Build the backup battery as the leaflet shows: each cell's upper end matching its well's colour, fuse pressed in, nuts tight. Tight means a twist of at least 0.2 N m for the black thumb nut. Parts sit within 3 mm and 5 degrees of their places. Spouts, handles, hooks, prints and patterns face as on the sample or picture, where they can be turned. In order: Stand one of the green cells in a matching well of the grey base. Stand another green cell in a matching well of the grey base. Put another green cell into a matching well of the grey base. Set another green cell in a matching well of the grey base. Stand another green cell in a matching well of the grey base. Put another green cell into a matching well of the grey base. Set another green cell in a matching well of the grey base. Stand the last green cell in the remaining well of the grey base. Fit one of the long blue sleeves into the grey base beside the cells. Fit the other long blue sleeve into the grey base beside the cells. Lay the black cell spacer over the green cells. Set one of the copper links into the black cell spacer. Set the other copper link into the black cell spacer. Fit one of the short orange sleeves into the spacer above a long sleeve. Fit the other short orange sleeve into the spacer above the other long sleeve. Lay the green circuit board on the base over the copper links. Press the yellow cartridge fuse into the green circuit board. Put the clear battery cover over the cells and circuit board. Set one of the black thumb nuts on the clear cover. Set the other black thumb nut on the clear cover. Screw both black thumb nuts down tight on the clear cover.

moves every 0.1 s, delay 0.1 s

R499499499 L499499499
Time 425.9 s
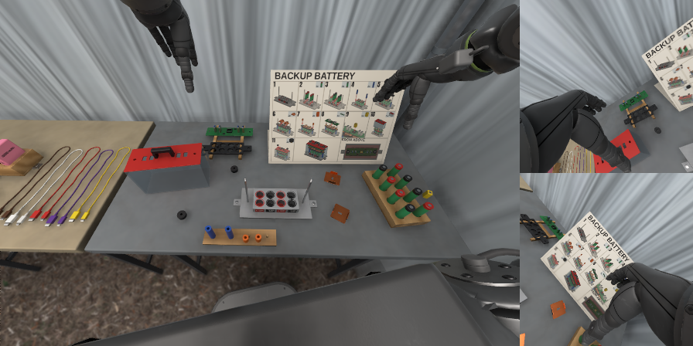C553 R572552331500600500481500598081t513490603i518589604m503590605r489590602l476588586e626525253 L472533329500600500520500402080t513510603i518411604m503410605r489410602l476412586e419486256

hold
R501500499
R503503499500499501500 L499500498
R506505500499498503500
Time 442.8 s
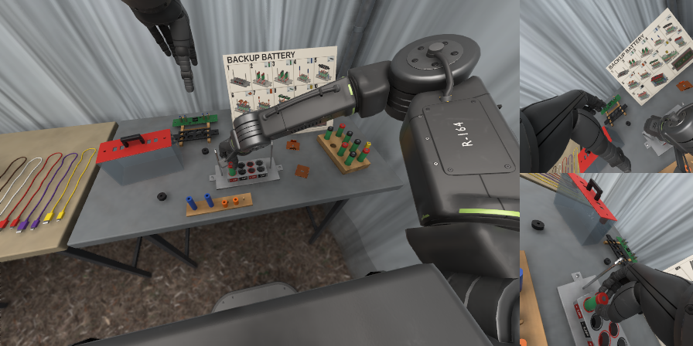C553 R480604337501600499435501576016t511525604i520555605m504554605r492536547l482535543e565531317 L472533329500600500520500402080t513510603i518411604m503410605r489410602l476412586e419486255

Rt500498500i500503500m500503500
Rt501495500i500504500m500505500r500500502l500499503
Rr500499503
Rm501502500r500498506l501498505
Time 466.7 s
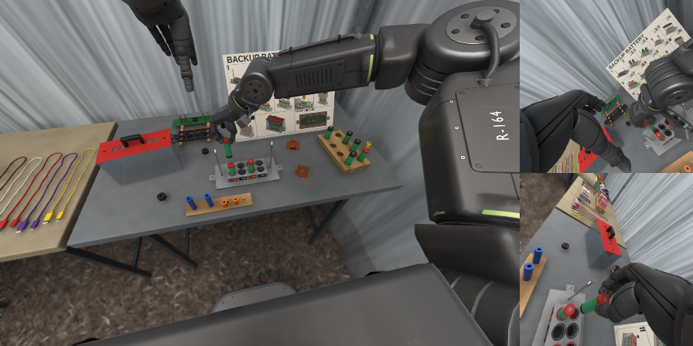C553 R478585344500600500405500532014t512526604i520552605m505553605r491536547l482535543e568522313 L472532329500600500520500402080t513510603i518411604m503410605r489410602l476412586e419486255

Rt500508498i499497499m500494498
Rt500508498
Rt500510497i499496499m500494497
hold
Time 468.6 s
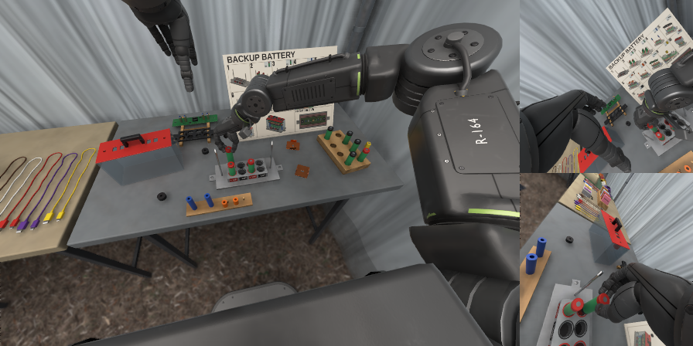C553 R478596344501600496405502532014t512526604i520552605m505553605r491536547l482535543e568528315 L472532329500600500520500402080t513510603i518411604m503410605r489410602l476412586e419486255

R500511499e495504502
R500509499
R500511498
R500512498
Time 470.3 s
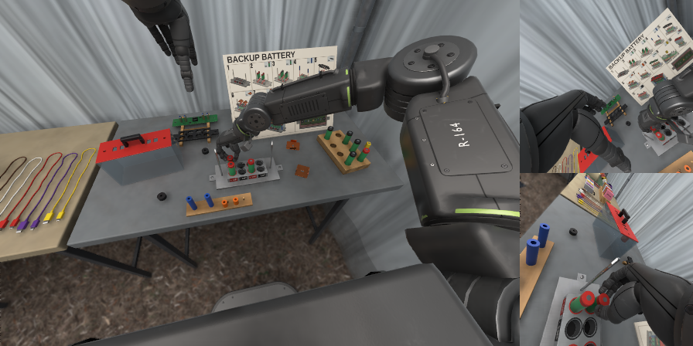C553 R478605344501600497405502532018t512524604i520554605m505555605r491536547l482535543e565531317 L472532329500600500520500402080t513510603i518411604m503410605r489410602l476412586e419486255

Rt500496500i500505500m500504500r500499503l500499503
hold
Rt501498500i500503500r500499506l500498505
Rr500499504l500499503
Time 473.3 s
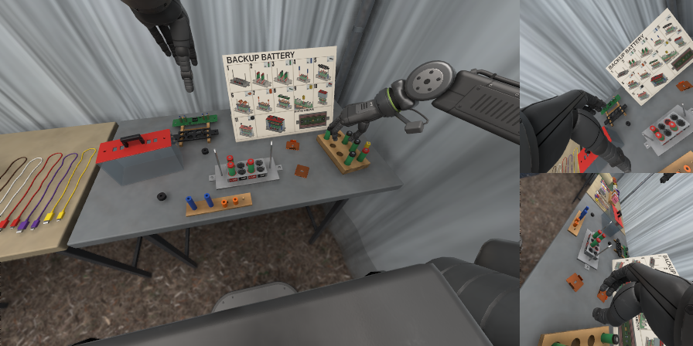C553 R564583346504598518403500523028t513519604i520559605m505560605r492534555l482533549e624543272 L472533329500600500520500402080t513510603i518411604m503410605r489410602l476412586e419486255

R560518519505498498500
R553531514505498498500
R540538508504499498500
R526535503
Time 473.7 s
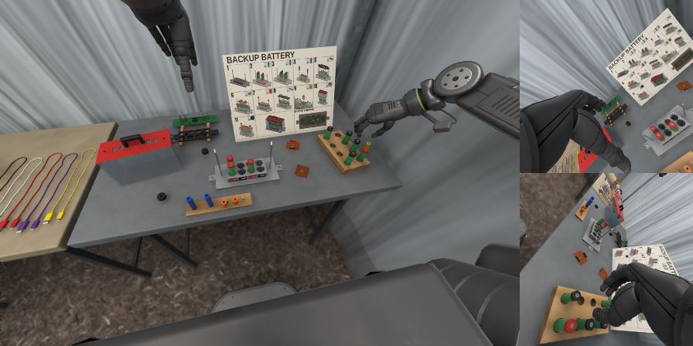C553 R584588352504597523402500520028t513519604i520559605m505560605r492534555l482533549e625545269 L472533329500600500520500402080t513510603i518411604m503410605r489410602l476412586e419486255

R513525501
R505514499
hold
hold
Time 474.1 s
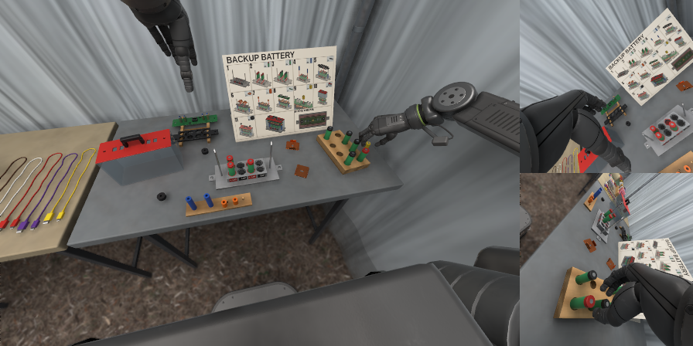C553 R591598354505597525402500519028t513519604i520559605m505560605r492534556l482533549e625547269 L472533329500600500520500402080t513510603i518411604m503410605r489410602l476412586e418486255

R499499499
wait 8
R498499499
hold
hold
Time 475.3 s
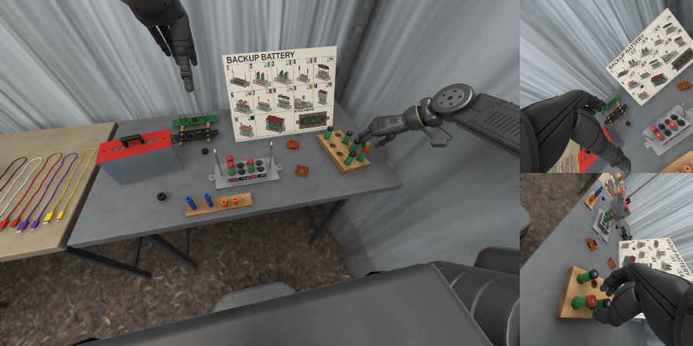C553 R591598354506597525402501520028t513519604i520559605m505560605r492534556l482533549e625547269 L472533329500600500520500402080t513510603i518411604m503410605r489410602l476412586e419486255

hold
R500504498
R500509497501500500500
R500513497
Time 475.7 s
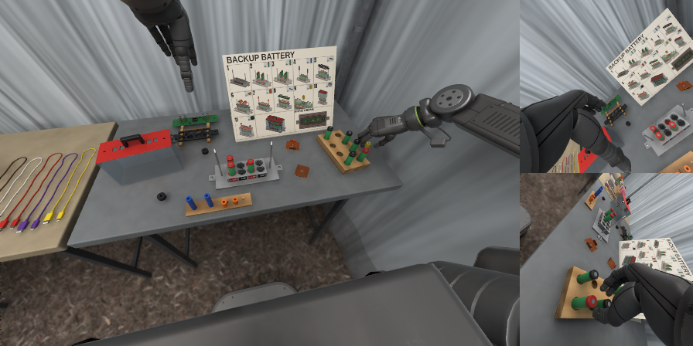C553 R591599354506597525402501520028t513519604i520559605m505560605r492534556l482533549e625547269 L472533329500600500520500402080t513510603i518411604m503410605r489410602l476412586e419486255

R500515497
R500514498
R500512499
R499507499
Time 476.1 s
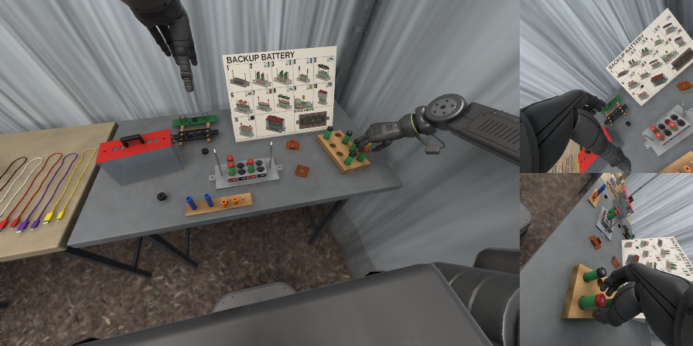C553 R591604353505596526402500520028t513519604i520559605m505560605r492534556l482533549e625548268 L472533329500600500520500402080t513510603i518411604m503410605r489410602l476412586e419486255

hold
R499500499
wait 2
Rt500505500i500495500m500495500
hold
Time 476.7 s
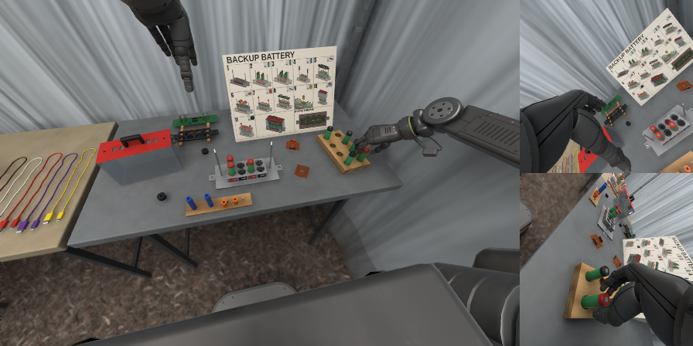C553 R591606353505596526402500520028t513519604i520559605m505560605r492534556l482533549e625548269 L472533329500600500520500402080t513510603i518411604m503410605r489410602l476412586e419486255

Ri500495500
Rt500504500i500497500m500496500
Rt500502500i500499500m500499500
Rt501509498i499496499m500496499r500500498l500500499
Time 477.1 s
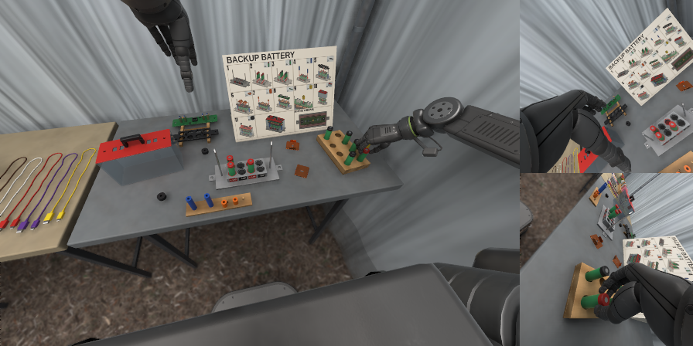C553 R591606353505596526402500520018t513524604i520554605m505555605r492534556l482533549e625548269 L472533329500600500520500402080t513510603i518411604m503410605r489410602l476412586e419486255

Rt501515495i499493498m500493497l500500498
Rt501516494i499492497m500492496r500500497
R499495499t501516495i499491497m500491496l501500498
R499489499t501515495r500500498l501501498
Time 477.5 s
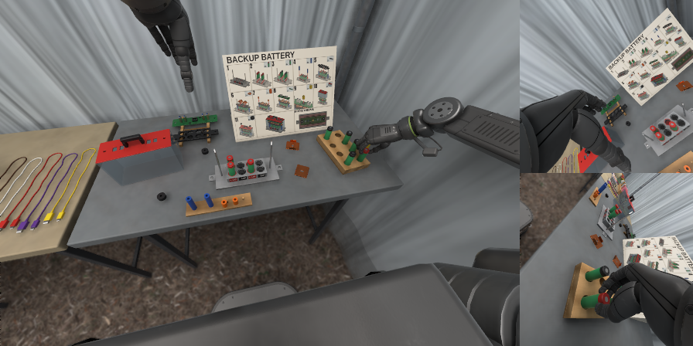C553 R591606353505596526402500520014t513527604i520553605m505554605r492533553l482533548e625548269 L472533329500600500520500402080t513510603i518411604m503410605r489410602l476412586e419486255

R499481499r500500498
R499475498r500500498l500500498
R499466498
R499455498r500500498l500500498
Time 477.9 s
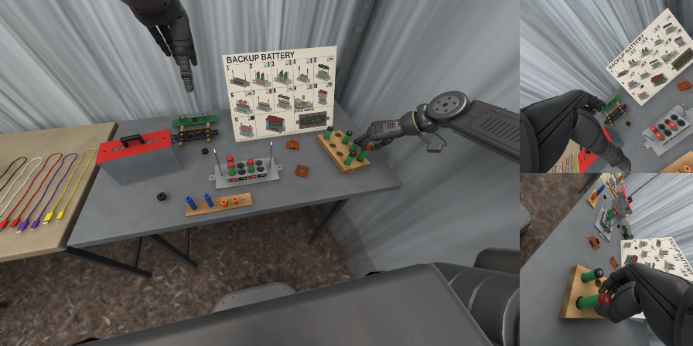C553 R591601353505596526402500520014t513527604i520552605m505553605r492533551l482534546e626548268 L472533329500600500520500402080t513510603i518411604m503410605r489410602l476412586e419486255

R499445499
R499438499
R492437498r500501498l500501499
R479442497
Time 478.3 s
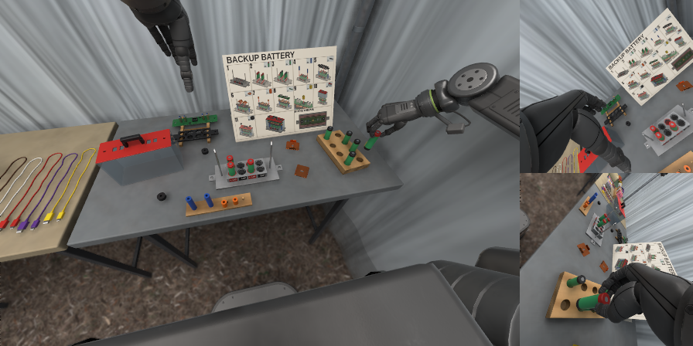C553 R591585353505596526402500520014t513527604i520552605m505553605r492533549l482534544e626546267 L472533329500600500520500402080t513510603i518411604m503410605r489410602l476412586e419486255

R462456496
R447473496
R438487495e492487516
R433495495500499501500r500501500e491484517
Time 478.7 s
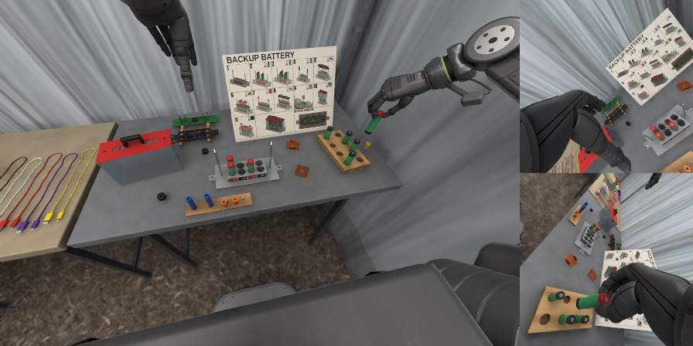C553 R581569353506596526402501520014t513527604i520552605m505553605r492534548l482535543e624543271 L472533329500600500520500402080t513510603i518411604m503410605r489410602l476412586e419486255

R432499494
R432500494
R432500494500500501500
R431499494r499501499
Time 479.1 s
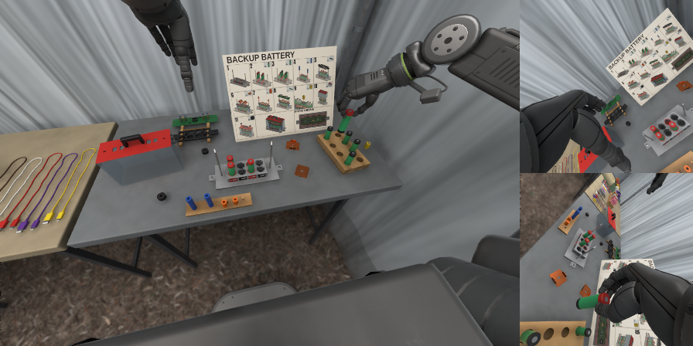C553 R559568351506596526402501519014t513527604i520552605m505553605r492535548l482535543e621537277 L472532329500600500520500402080t513510603i518411604m503410605r489410602l476412586e419486255

R431499494e475478531
R431500493e471477532
R431500494e466476533
R431500494e462477533
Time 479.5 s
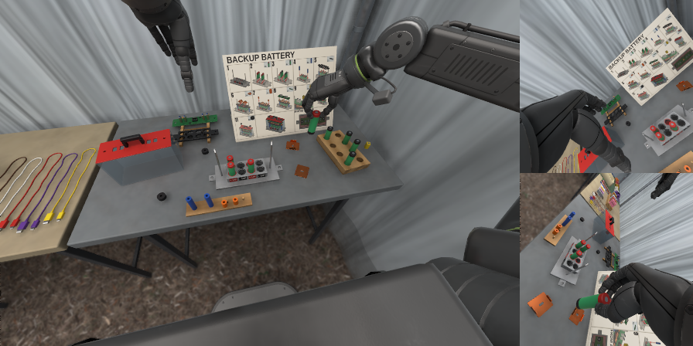C553 R537568350506597526402501520014t513527604i520552605m505553605r491536547l482535543e613530287 L472533329500600500520500402080t513510603i518411604m503410605r489410602l476412586e419486255

R431500494e458478533
R431500494e453478532
R433504494e451481530
R435511494e450486528
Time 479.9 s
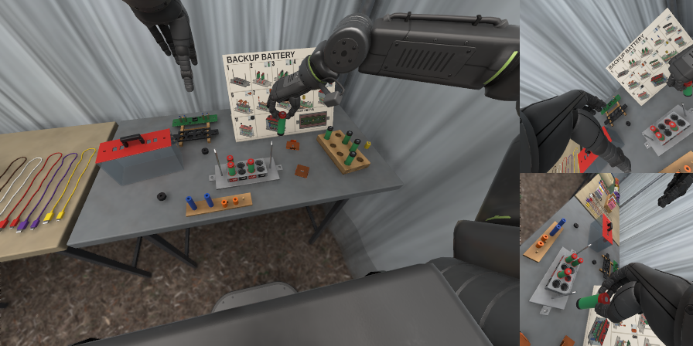C553 R514568348506597526402501520014t513527604i520552605m505553605r491536547l482535543e600522298 L472532329500600500520500402080t513510603i518411604m503410605r489410602l476412586e419486255

R446524495e456496525
R463539497e468506520
R481545498e480512515
R493540499
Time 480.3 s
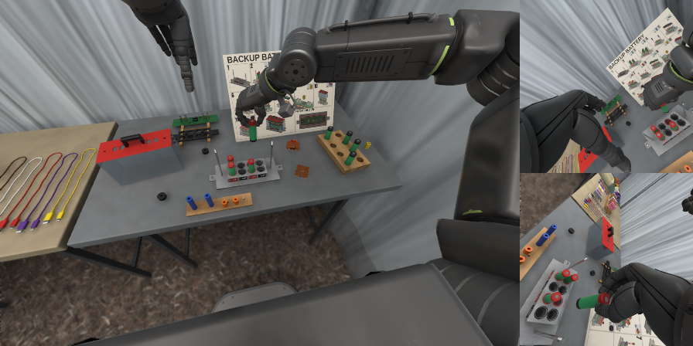C553 R496574347506597526402501520014t513527604i520552605m505553605r491536547l482535543e586519306 L472532329500600500520500402080t513510603i518411604m503410605r489410602l476412586e419486255

R498528499
R499515498
hold
hold
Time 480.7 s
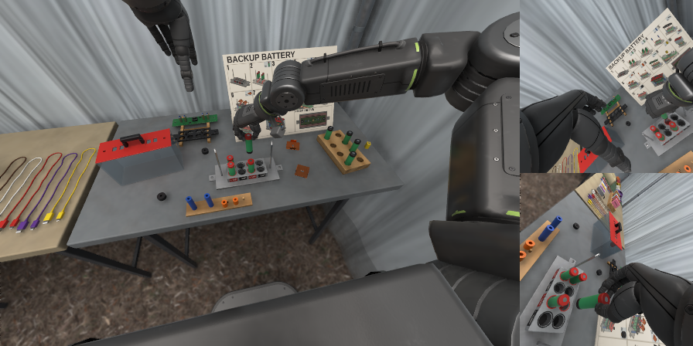C553 R494585347505596526402500520014t513527604i520552605m505553605r491536547l482535543e583523309 L472532329500600500520500402080t513510603i518411604m503410605r489410602l476412586e419486255

R500500499
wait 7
R501499499
hold
hold
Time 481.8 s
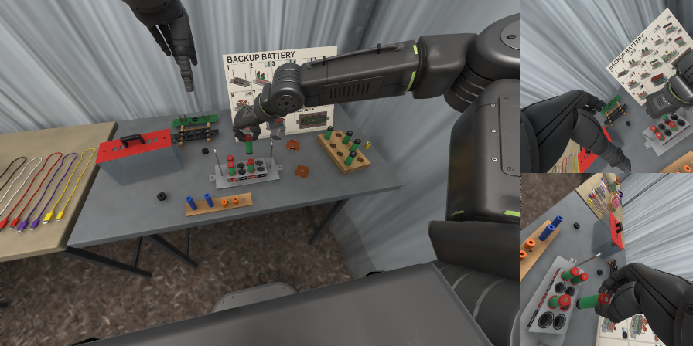C553 R494586347505596526402500520014t513527604i520552605m505553605r491536547l482535543e583523309 L472532329500600500520500402080t513510603i518411604m503410605r489410602l476412586e419486255

hold
R499502500497500500500
R499506500495500500500
R499515500
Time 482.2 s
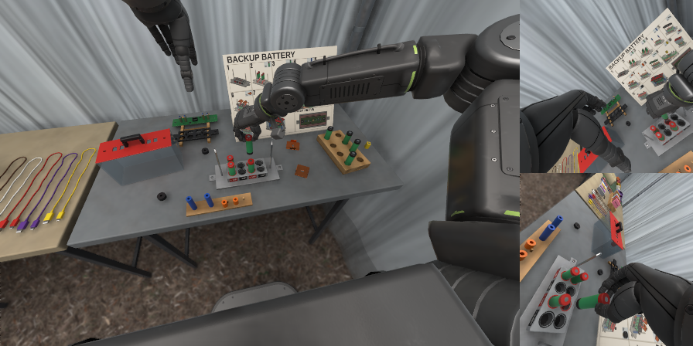C553 R494586347505597524402500520014t513527604i520552605m505553605r491536547l482535543e583523309 L472532329500600500520500402080t513510603i518411604m503410605r489410602l476412586e419486255

R500523500
R500529499
R500529499e495512506
R500523499e494509505
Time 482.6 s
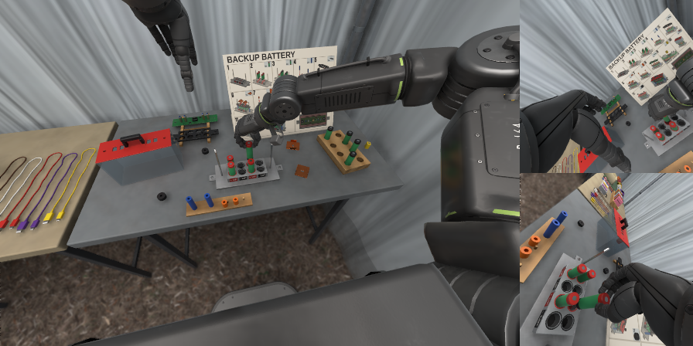C553 R494594347505598521402501520014t513527604i520552605m505553605r491536547l482535543e582527311 L472532329500600500520500402080t513510603i518411604m503410605r489410602l476412586e419486255

R500516499e497506503
R500511499e498505502
R500509499e498505502
R500510499e498505502
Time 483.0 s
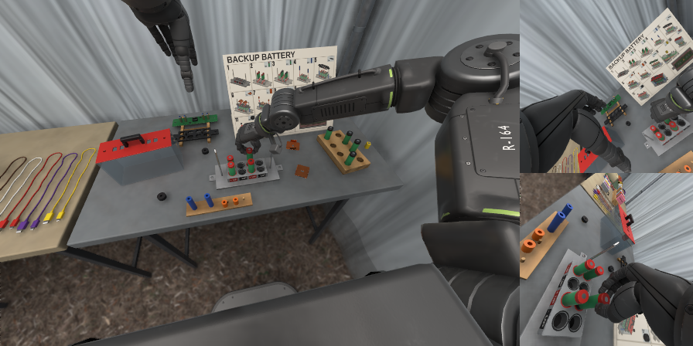C553 R494600347505598522402501519014t513527604i520552605m505553605r491536547l482535543e581529312 L472532329500600500520500402080t513510603i518411604m503410605r489410602l476412586e419486255

R500512498e497507503
R500512498e497507503
R500511499e499506502
R500507499e497504502
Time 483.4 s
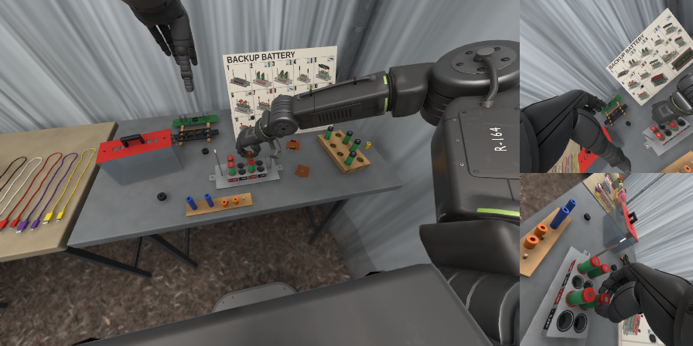C553 R494604347505598522402501520014t513527604i520552605m505553605r491536547l482535543e580531313 L472532329500600500520500402080t513510603i518411604m503410605r489410602l476412586e419486255

hold
hold
hold
hold
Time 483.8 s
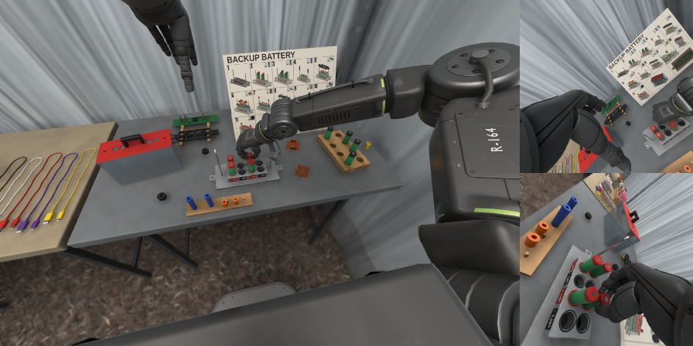C553 R494605347505598522402501520014t513527604i520552605m505553605r491536547l482535543e580532313 L472532329500600500520500402080t513510603i518411604m503410605r489410602l476412586e419486255

Rt500508498i499496499m500496499 L495506498500504500500
Rt501500500i500500501m500499500 L489513496500508500500
Rt500499500i500501500m500501500 L482522494500514500500
Rt500499500i500501500m500502500 L476528492500518500500
Rt500498500i500502500m500502500 L473532491500521500500
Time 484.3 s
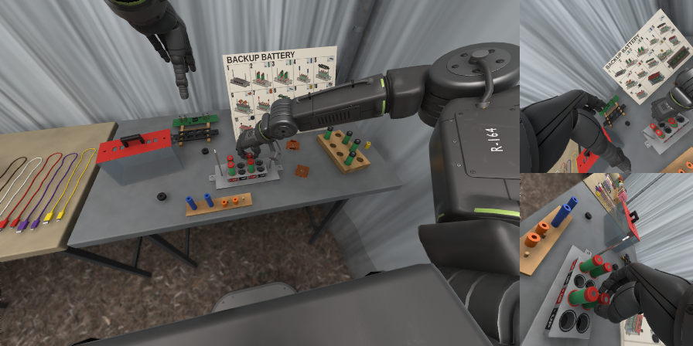C553 R494605347505598522402501520016t513525604i520553606m505554605r491536547l482535543e580532313 L469536328500600500512500401080t513510603i518411604m503410605r489410602l476412586e414488255

R500497499t500498500i500503500m500503500 L472533491500522500500
R500490499t500496500i500504500m500503500 L472534491500523500500e459532491
R502480500500501501500r500499501l500500501 L472534491500523500500e462534489
R510466504499507501500i500503500m500502500r501498503l500499503 L472534490500522500500e464535488
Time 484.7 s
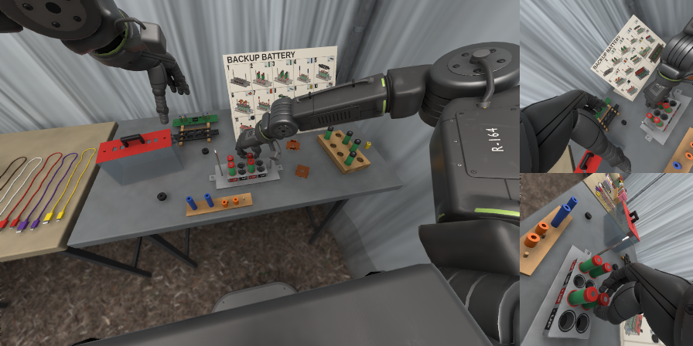C553 R494605347505598522402501520022t513522604i520556605m505557605r491536547l482535543e580532313 L460547326500600500487500401080t513510603i518411604m503410605r489410602l476412586e400498252

R519454508498513502500t500498500r500499505l500499502 L472534490500522500500e466538488
R526445513497518503500l501498504 L472534491500522500500e469538488
R531445517497520503500r500500502l500500503 L473533491500521500500e473537488
R536456527497521503500r500500502 L477528493501518500500e480530489
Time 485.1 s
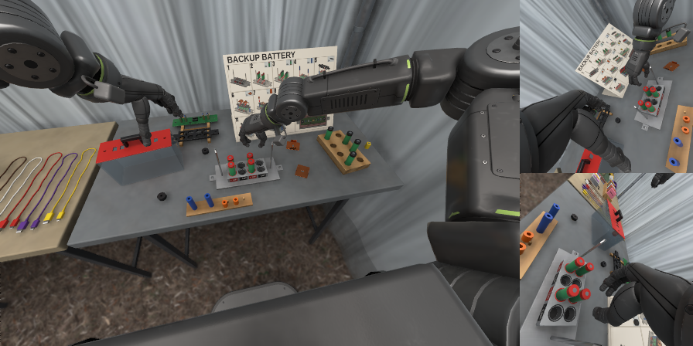C553 R499591350505598519405499531027t513520604i520559605m505559605r491534551l482534546e586526309 L451559323500600500462500408080t513510603i518411604m503410605r489410602l476412586e389510248

R540471536497522503500l500500501 L482522494501514500500e486524492
R545485542497523503500r500500502l500500501 L490513496500509500500
R550493545497523503500r500500502 L495506498
R555497542497523503500 L499501499
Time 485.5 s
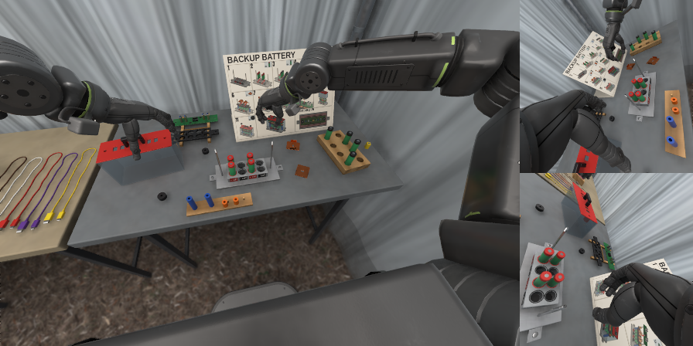C553 R512580360506599514416497554027t513519604i520559605m505559605r491534553l482534548e592523304 L444567321500600501446501416080t513510603i518411604m503410605r489410602l476412586e383519245

R559499538497523503500l501500501e515507492
R563499531497523503500e517504489
R566500524497524503500
R568500516497523503500l500499501
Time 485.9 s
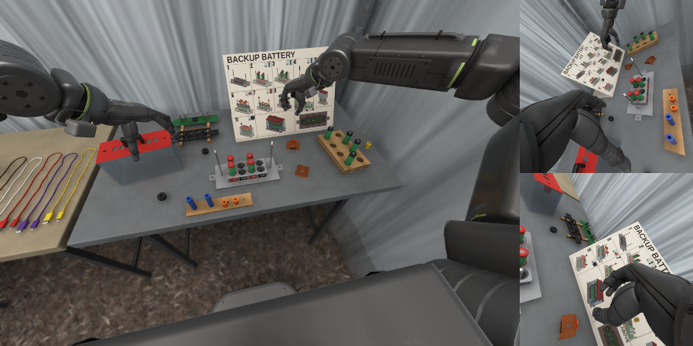C553 R530579374505600508433497574027t513519604i520559605m505559605r491534555l482534549e598525301 L444567321500600500445500417080t513510603i518411604m503410605r489410602l476412586e382520244

R569501510497523503500
R565509506497523502500
R559520506497523502500
R549535507497522502500
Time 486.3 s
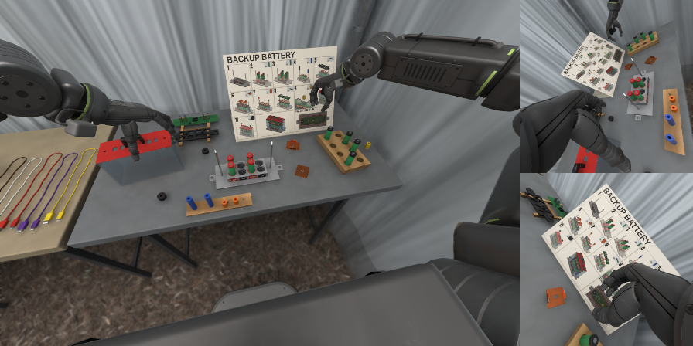C553 R553580378502600504455498589027t513519604i520559605m505559605r491534555l482533550e606529295 L444567321500600500445500417080t513510603i518411604m503410605r489410602l476412586e382520244

R538544509498520502500
R525542507499514502500e502521504
R514534505499509501500e500520505
R507520502
